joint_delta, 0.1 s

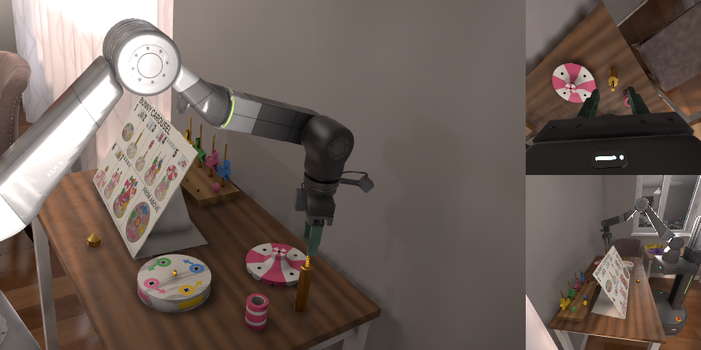R joints 16 54 52 0 74 -156, 669 -244 979, 0 0 -100, -65 -76 0, 51. Torso joints 478. Base. Camera -57 -792 1570, 64 62 -45, 73 -68 10

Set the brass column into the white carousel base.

R500520517500463500500
